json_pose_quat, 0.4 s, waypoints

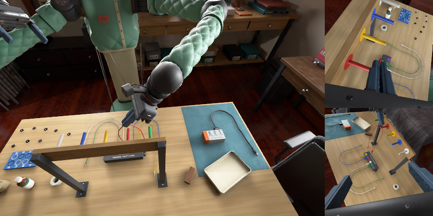R 632 -283 1298, 61 48 -63, 79 -46 41, 110. L 947 -8 1118, 0 -67 -74, -100 -1 0, 2. Camera 1277 30 1533, -65 17 -74, 26 96 -1
{"right": {"position": [0.632, -0.283, 1.298], "rotation": [0.023, -0.739, -0.518, -0.429], "gripper": 0.110}, "left": {"position": [0.947, -0.008, 1.118], "rotation": [0.255, 0.663, -0.656, 0.255], "gripper": 0.002}}

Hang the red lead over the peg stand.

{"right": {"position": [0.633, -0.283, 1.297], "rotation": [0.023, -0.739, -0.519, -0.429]}, "left": {"position": [0.979, -0.012, 1.102], "rotation": [0.253, 0.663, -0.656, 0.256], "gripper": 0.005}}
